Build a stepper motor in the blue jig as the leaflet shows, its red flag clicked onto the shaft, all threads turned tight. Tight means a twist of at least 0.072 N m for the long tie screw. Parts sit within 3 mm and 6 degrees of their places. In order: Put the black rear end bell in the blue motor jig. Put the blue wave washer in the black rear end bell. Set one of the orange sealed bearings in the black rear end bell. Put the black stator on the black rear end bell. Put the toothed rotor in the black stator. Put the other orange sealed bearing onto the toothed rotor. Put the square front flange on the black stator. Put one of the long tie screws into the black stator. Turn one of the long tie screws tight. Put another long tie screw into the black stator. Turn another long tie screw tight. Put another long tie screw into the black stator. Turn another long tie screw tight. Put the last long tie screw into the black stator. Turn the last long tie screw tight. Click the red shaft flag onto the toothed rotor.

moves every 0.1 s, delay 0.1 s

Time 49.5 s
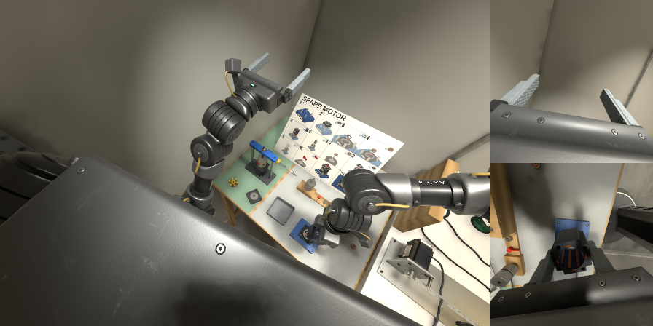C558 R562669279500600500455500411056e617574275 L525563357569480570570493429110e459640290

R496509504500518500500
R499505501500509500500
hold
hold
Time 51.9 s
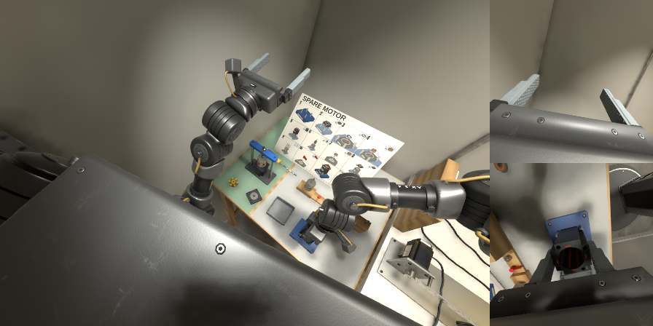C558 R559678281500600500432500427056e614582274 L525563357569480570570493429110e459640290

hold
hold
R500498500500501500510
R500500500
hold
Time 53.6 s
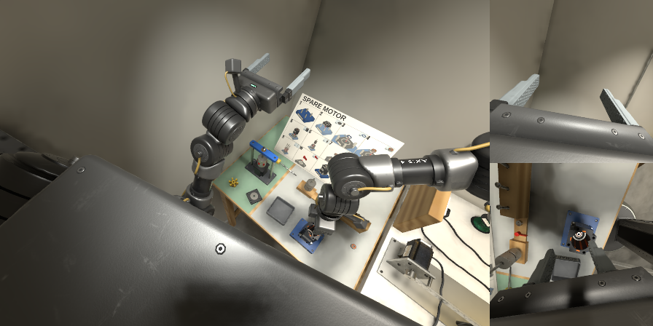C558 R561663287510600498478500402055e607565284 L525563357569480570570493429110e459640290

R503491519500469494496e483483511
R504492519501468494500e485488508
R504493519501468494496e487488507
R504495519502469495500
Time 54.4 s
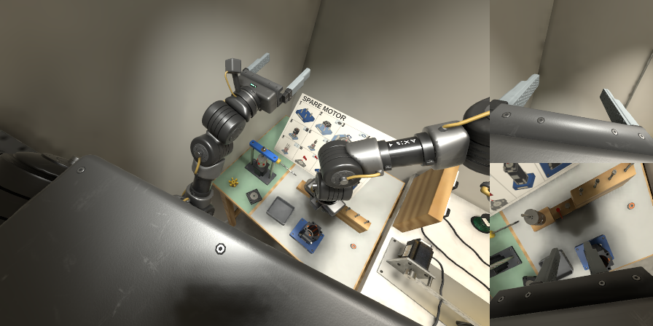C558 R564657304520596517566500424039e598553291 L525563357569480570570493429110e459640290

R503495521504468496496e508492496
R503495521505468497500e514492494
R503495520506468498496e521495490
R503496519506468498500e532507482 Le500500501
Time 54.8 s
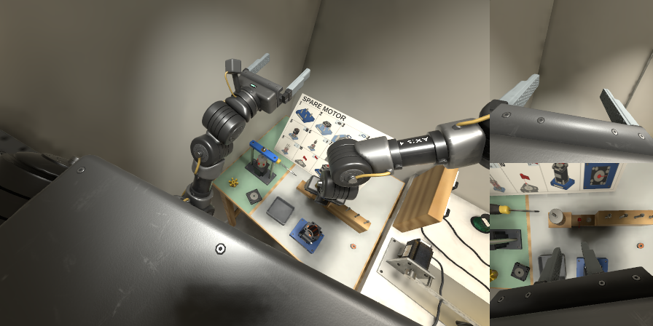C558 R565655312514594531592500460031e603549288 L525562357569480570570493429110e459640291

R503496520506468499500e537509478
R503496520506468499500e536507477 Le499497496
R502498520506468500500
R501497520506468501500
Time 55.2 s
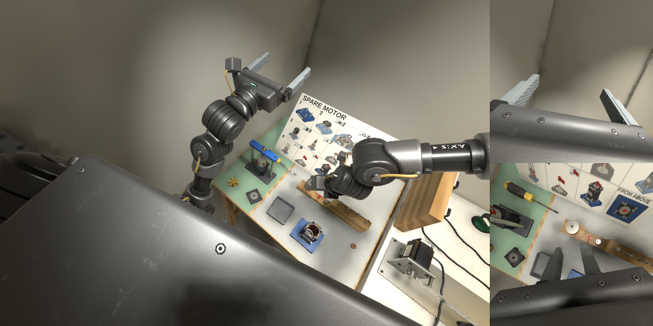C558 R566654320499591541600499503031e616553280 L525563357569479570570493429110e458640290

R501500519506468501500
R501500520506467502500e526509477
R502503519505467503500e522515478
R502506516505468504500
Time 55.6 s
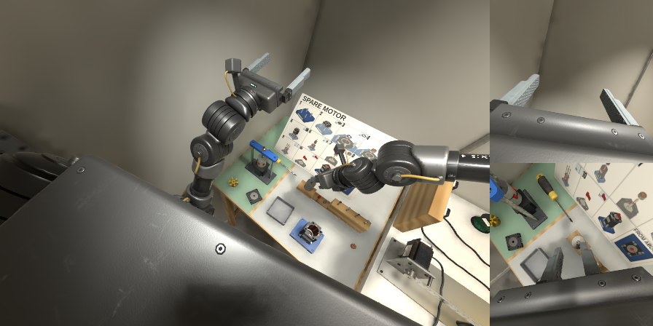C558 R567653327481588544592499540031e624554273 L525563357569480570570493429110e459640290

R501509513505470504500
R500512508504477503500
R499512504502484502500
R499508500501492501500
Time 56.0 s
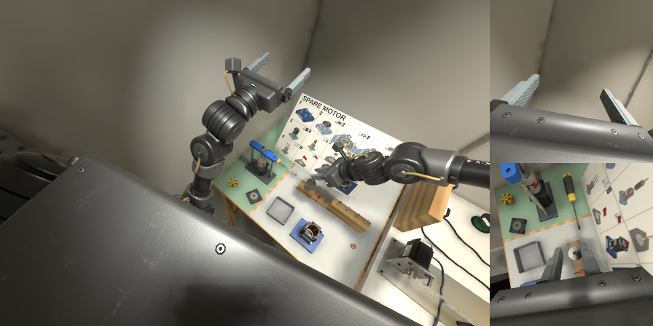C558 R567658332462584537570500572031e627561269 L525563357569480570570493429110e459640290

hold
hold
R500500499500500500500
R500500500
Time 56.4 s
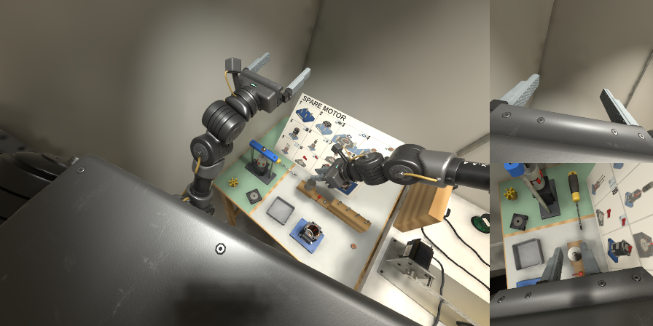C558 R567659332460584537568500574031e627561269 L525563357569480570570493429110e459640290

hold
R500505500
R501515500
R501524500
R501527500e495525499
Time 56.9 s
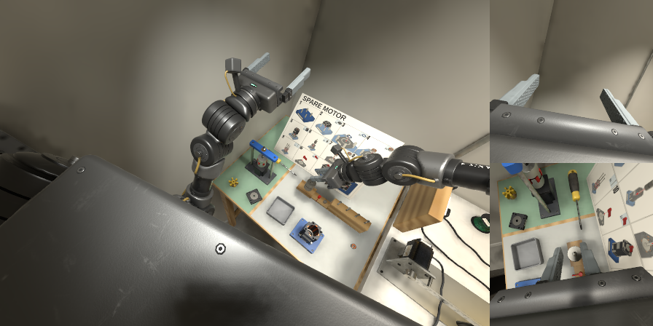C558 R568663332460584537568500574031e626565269 L525563357569480570570493429110e459640290

R500521500e497522497
R500513500e499515496
R500505500500500500469
hold
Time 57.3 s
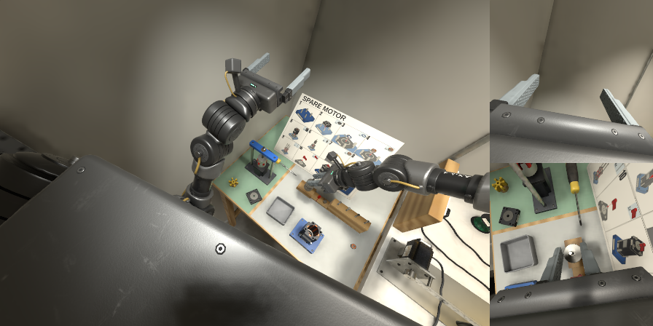C558 R568670332460584537568500574031e625572268 L525563357569480570570493429110e459640290

hold
hold
hold
hold
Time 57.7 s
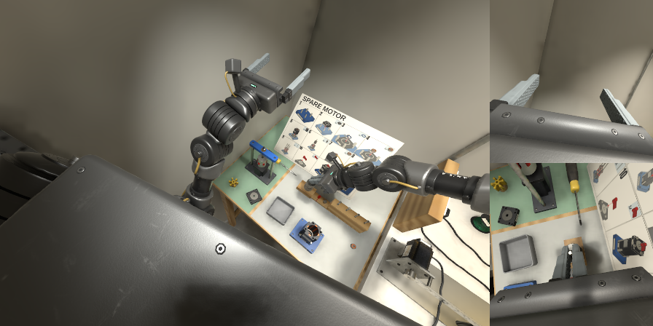C558 R568671332460584536567500574006e625572268 L525563357569480570570493429110e459640290

R499495500
R499487500
R500476501
R500469500
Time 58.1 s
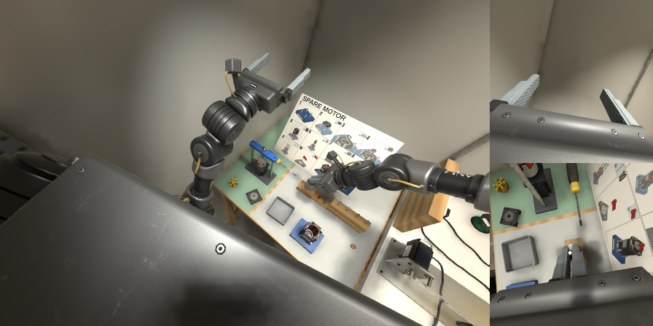C558 R568666332460584536568500574006e626569267 L525563357569480570570493429110e459640290

R499461494
R496455482
R494457467
R491466453e520477477
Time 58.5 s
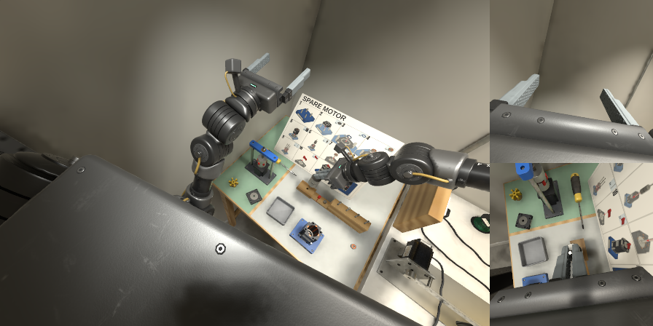C558 R566650325461584537568500574006e632558263 L525563357569480570570493429110e459640290

R489476443e521484474
R489482438e518489474
R488487436
R488489437
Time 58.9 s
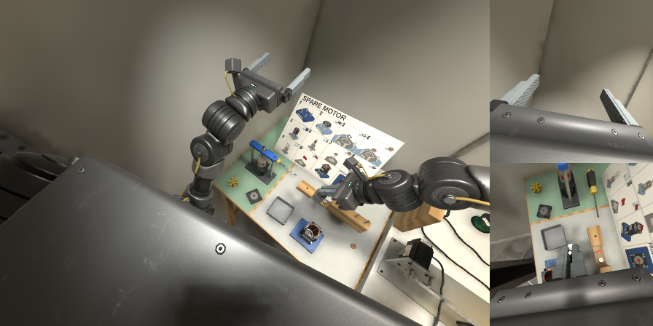C558 R563643305461584537568500574006e638553256 L525562357569480570570493429110e459640290

R489498443
R491512454
R494522470
R497526486e501527490
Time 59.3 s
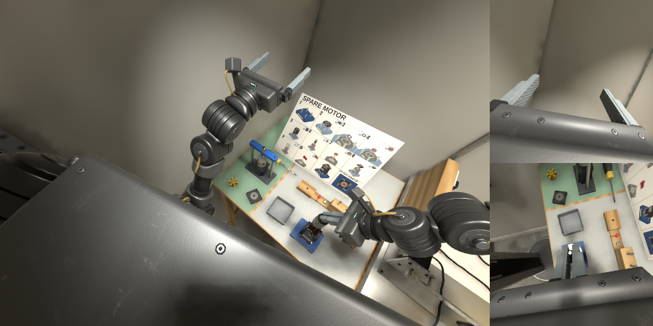C558 R558645284460584537568500574006e643561245 L525562358569480570570493429110e459640291

R500523497e499520494
R500518500e499515496
R500510500e499509497
Re499503499
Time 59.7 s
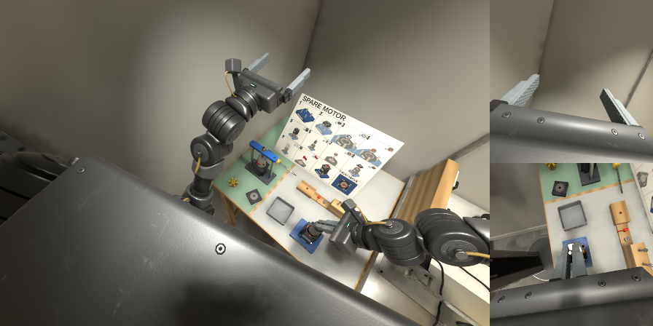C558 R558653282460584536567500574006e643567243 L525563357569480570570493429110e459640290

hold
R500499499
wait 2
R499499500
R499500501
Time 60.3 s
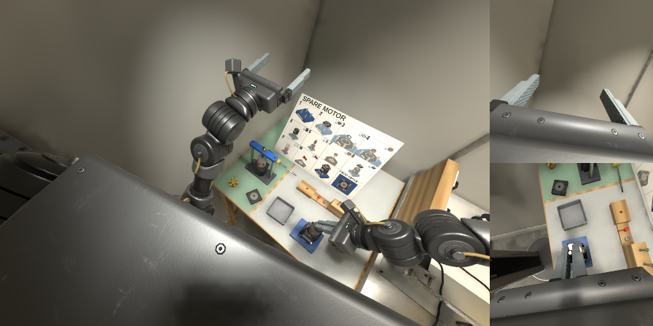C558 R558654283460584536567500574006e643568243 L525563357569480570570493429110e459640290

R499502501
R499504500
R500505499
R500505500
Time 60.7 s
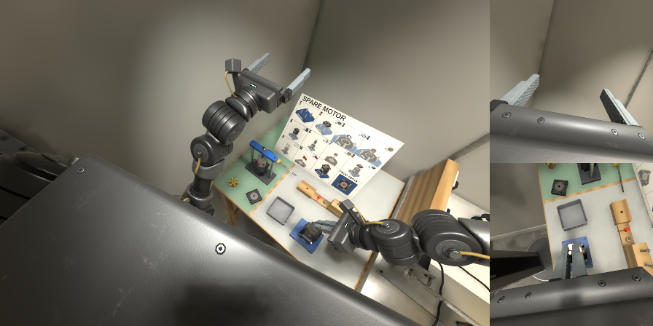C558 R558656283460584536568500574006e643570243 L525563357569480570570493429110e459640290

R500505500
R499505500
R499504500
R500504500
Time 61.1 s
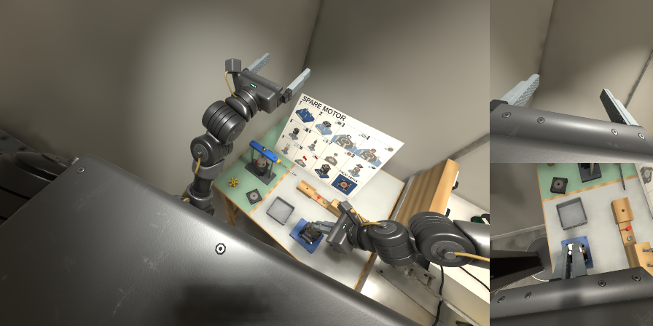C558 R558658283460584536567500574006e642572243 L525563357569480570570493429110e459640290

R500504500
R500505500
R499505499
R499505499
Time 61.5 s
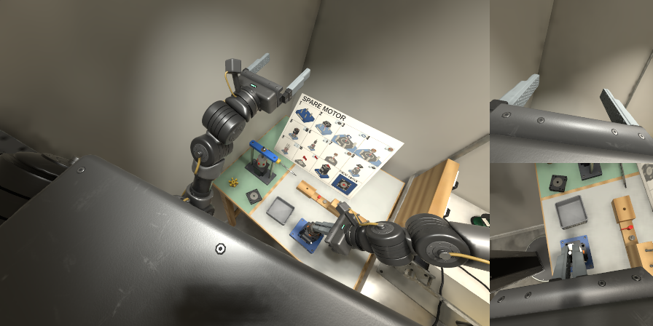C558 R558660283460584536568500574006e642574242 L525563357569480570570493429110e459640290

R500505500
R500504500
R500504500
R499505500e500503500
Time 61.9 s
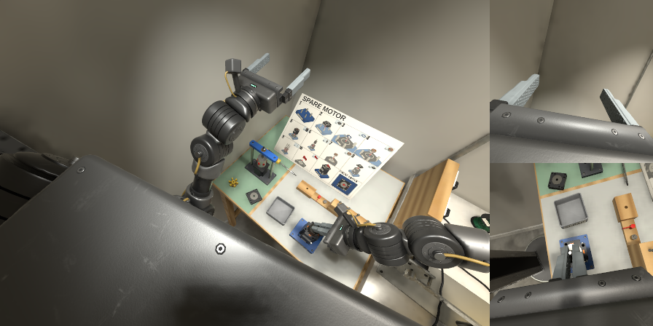C558 R558663283460584536567500574006e642576241 L525563357569480570570493429110e459640290

R500505500e499503500
R500505500e499504499
R500505500e499503499
R499505500e499504499
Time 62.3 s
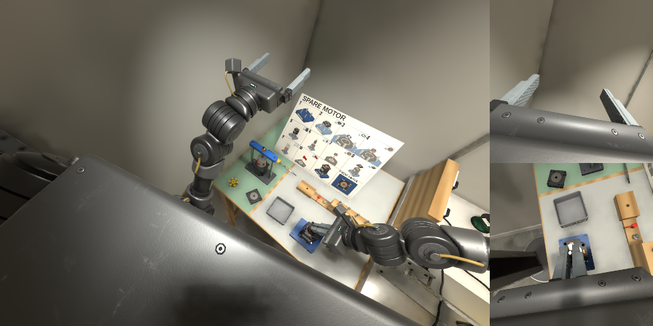C558 R558665283460584536567500574006e641577242 L525563357569480570570493429110e459640290

R499504500e499504499
R499505500e499505499
R500505500e499504499
R500505500e499504499
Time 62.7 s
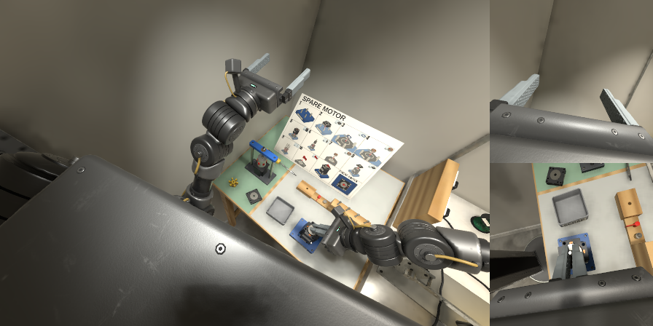C558 R558667283460584536567500574006e641579242 L525563357569480570570493429110e459640290

R499505500e499504499
R499504500e498505499
R499504500e499504498
R500505500e499505497
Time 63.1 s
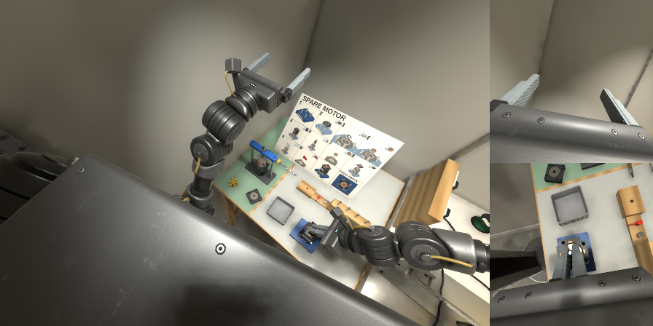C558 R558669283460584536567500574006e640580241 L525563357569480570570493429110e459640290

Re499504498
R500499500
hold
hold
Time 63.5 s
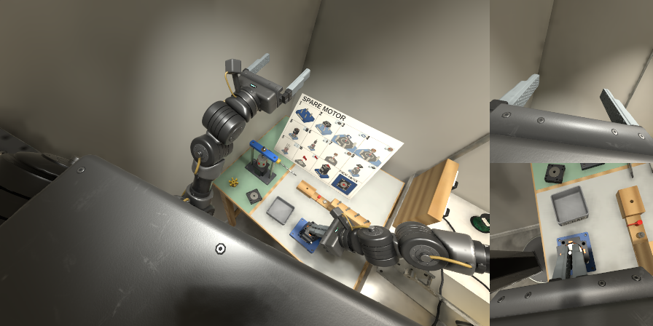C558 R558670283460584536567500574006e641581241 L525563357569480570570493429110e459640290

hold
hold
hold
R499500500500501500513
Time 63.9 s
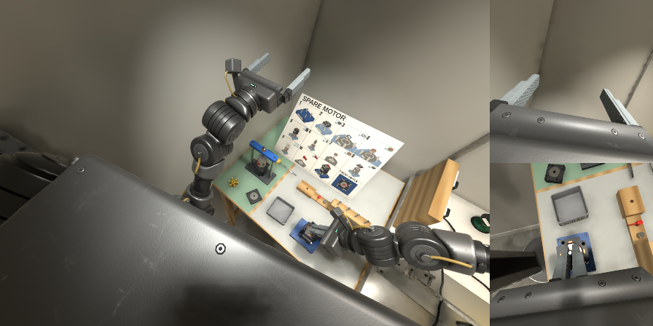C558 R558670283460584536567500574006e640581241 L525563357569480570570493429110e459640290

hold
hold
hold
hold
hold
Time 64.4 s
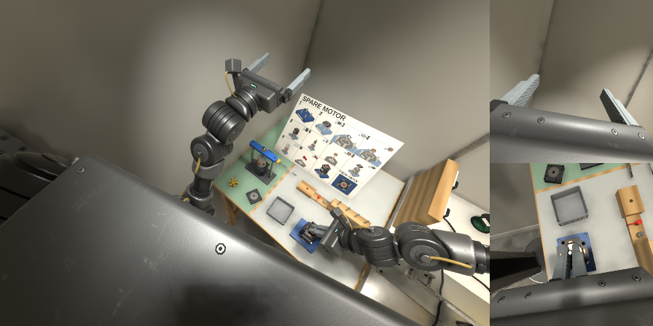C558 R558670283461584537568500573006e640581241 L525563357569480570570493429110e459640290

hold
hold
hold
hold
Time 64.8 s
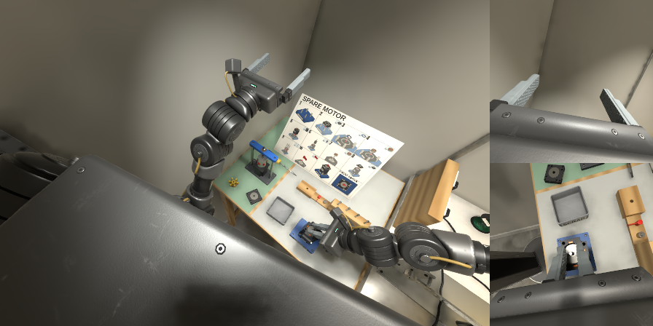C558 R558670283460584537568500573019e640581241 L525563357569480570570493429110e459640290

R501486500
R503473499500501500500
R515470498500510500500
R529480494500521500505
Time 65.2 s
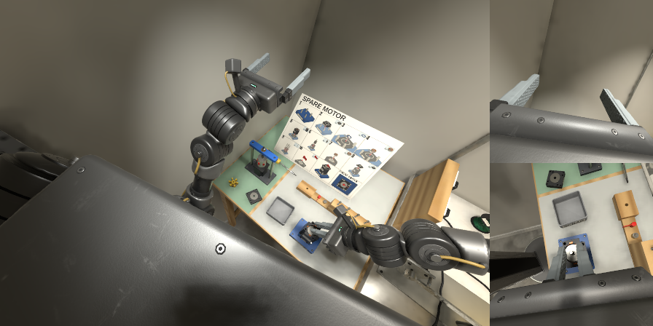C558 R560662282462584538571500570019e643575239 L525563357569480570570493429110e459640290

R542497491499529500500
R548513489499531500509e510507457
R551523490499532500500e507512457
R550526490499532499503e503515461
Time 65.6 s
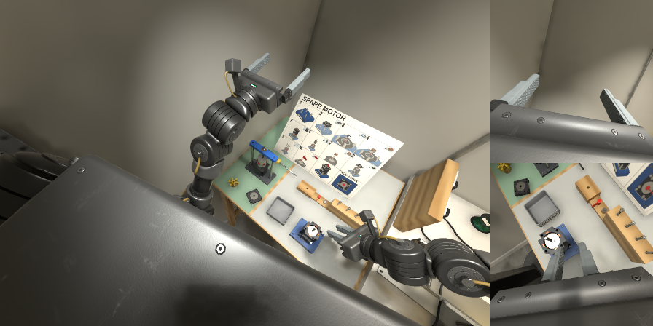C558 R575663280478585548591501541028e647576227 L525563358569479570570493429110e458640290

R548528490499532499500e500516467 L499500501
R546529490500532499500e498515476
R543532490500531500500e495518484
R538534491499530500500
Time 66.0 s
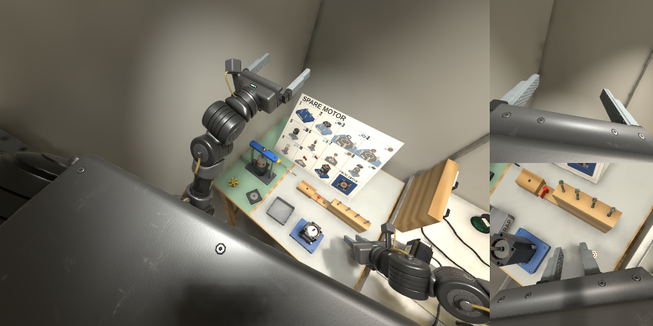C558 R595675275501585552600500497031e647581214 L525563357569480570570493429110e459640290

R526532495499523500500
R513527498500516500500
R504516500500508499500
hold
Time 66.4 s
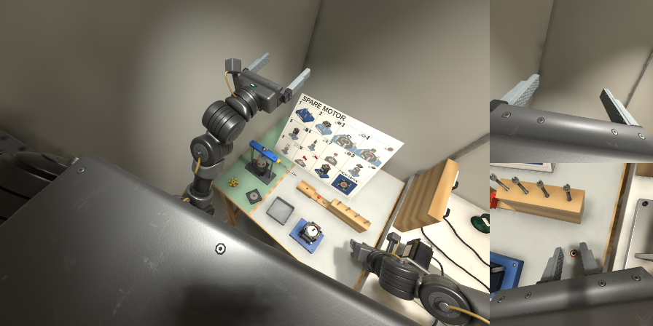C558 R604687273516586549595501468031e644589212 L525563357569480570570493429110e458640290

hold
hold
hold
R499508499
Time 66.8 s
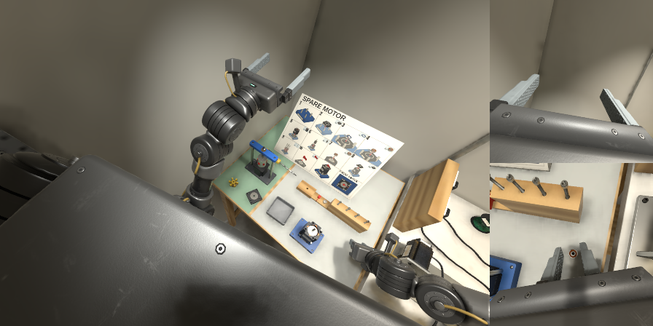C558 R604687273517586549595500467031e644590213 L525563357569480570570493429110e459640290

R499516499
R499515499
R500508500500500500469
hold
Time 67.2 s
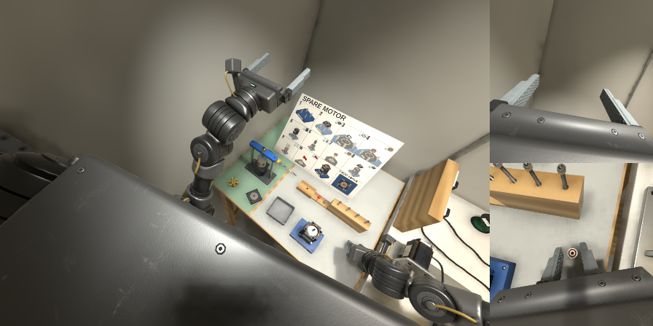C558 R604692273517586549595500468027e642593214 L525563357569480570570493429110e459640290

hold
hold
R499498500
R497490500500498500500
R493479501500494500500
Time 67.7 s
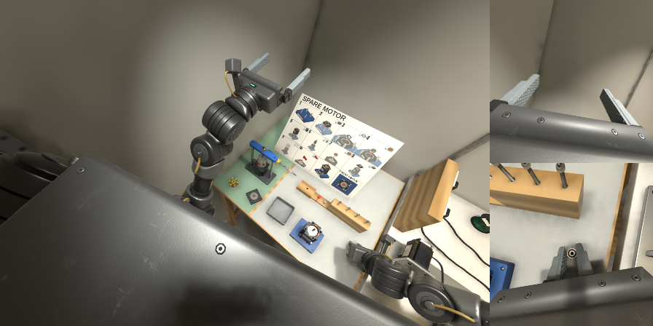C558 R603692273517586549595500468018e643593213 L525563357569480570570493429110e459640290

R481467504500488500500
R467459508500484500500e507482509
R456457510500481500500e504484520
R451460511500480500500e501485531
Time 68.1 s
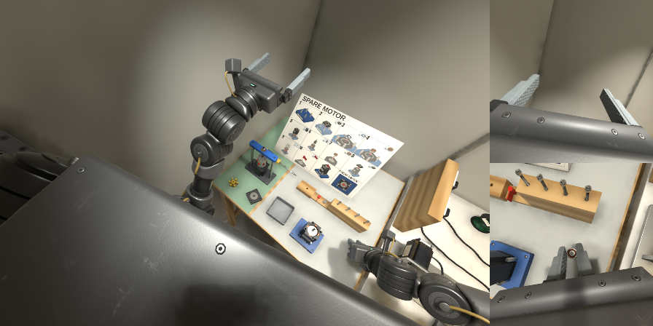C558 R594678275508586551599500484018e645586216 L525563357569479570570493429110e459640290

R447462512500479501500
R446464512500479501500
R445467512500480500500
R448473512500481500500
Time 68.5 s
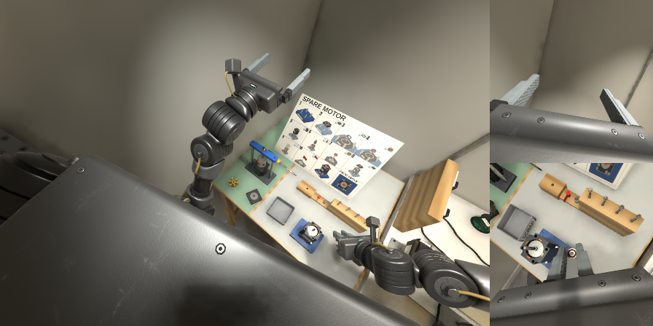C558 R576665279495585552600500510018e644582229 L525563357569480570570493429110e459640290

R460490509499485500500e478493551
R473505506499489500500
R487509502
R496504500
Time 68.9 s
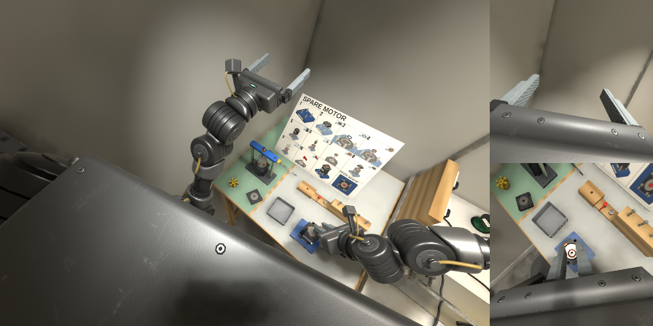C558 R559660283484586549595500532018e637580249 L525563357568480570570492429110e459640289

hold
R500500500500499500500
hold
hold
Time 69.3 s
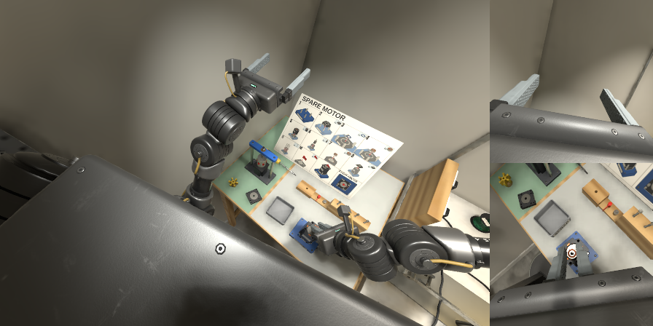C558 R559661283483586549594500533018e636581249 L525563357569480570570493429110e459640290

hold
R501500500
R501501501
R500502502
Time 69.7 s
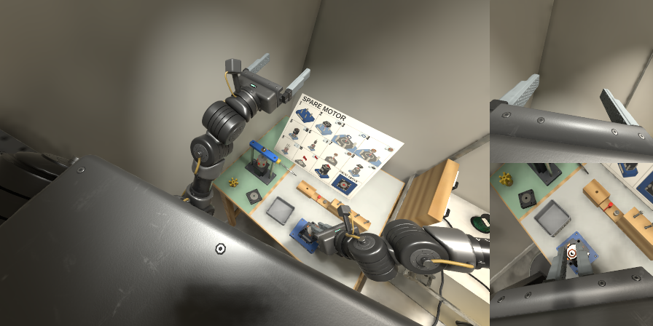C558 R559661283483586549594500533018e637581249 L525563357569480570570493429110e459640290

R499504501
R499506500
R500506500
R501506500
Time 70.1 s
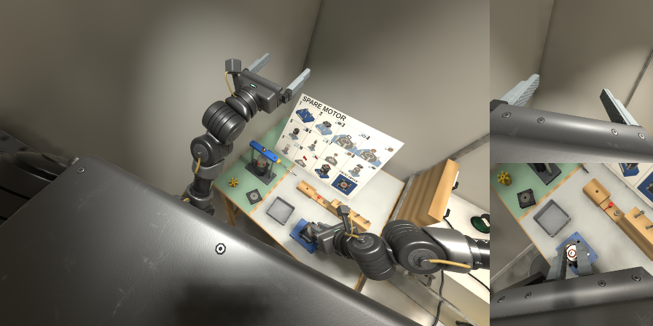C558 R559663283483586549594500533018e637583247 L525563357569480570570493429110e459640290

R501507500
R500509499
R500500500500500500500
hold
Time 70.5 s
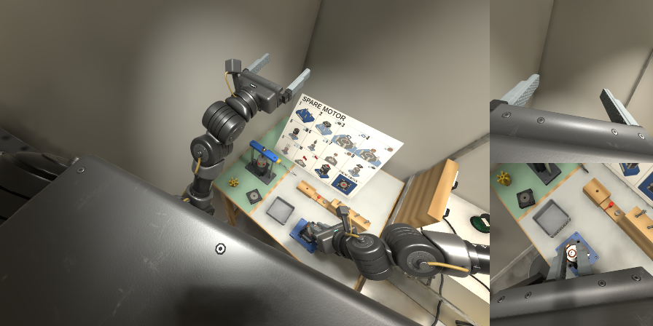C558 R559663284483585550595500533018e637585245 L525563358569479570570493429110e459640290

hold
hold
hold
hold
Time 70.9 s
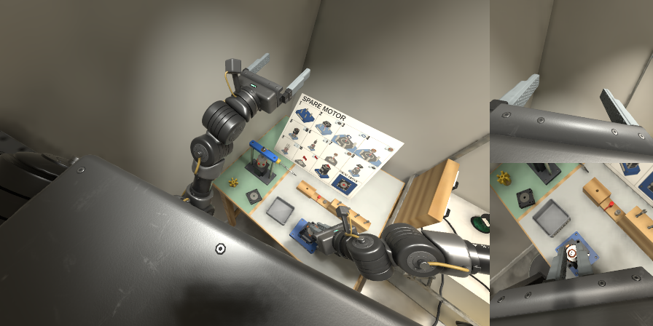C558 R559663284482585549594500533018e637584245 L525563357569480570570493429110e459640290

R500500500499500500510
R500500500499500500509
hold
R500500499
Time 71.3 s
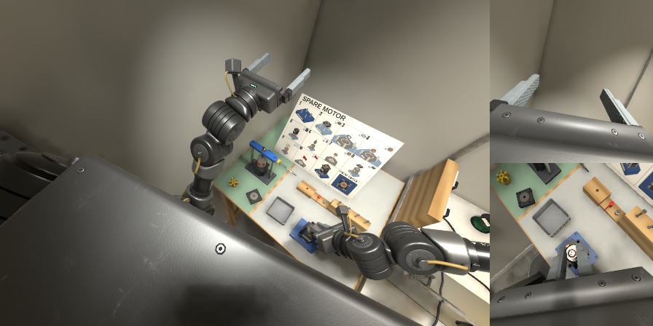C558 R559663284483586549594501533021e637583246 L525563357569480570570493429110e459640290

hold
hold
hold
hold
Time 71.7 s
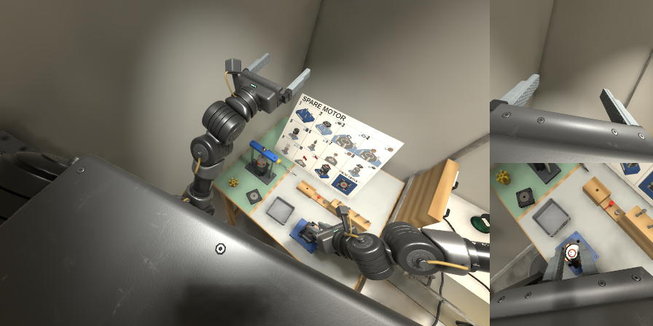C558 R559663284483586549594501533027e637583246 L525563357569480570570493429110e459640290

R500494500
R499490500499500499495
R497492499494500498500
R498498500487500495500
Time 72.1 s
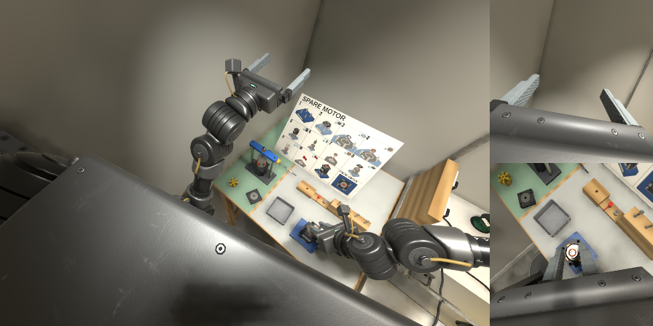C558 R558661283483586548594500533023e636581249 L525563358569480570570493429110e458640290

R501501500482500493494e456453570
R503502500478500491500e457464554
R503503497476501490494
R504502496475501490500
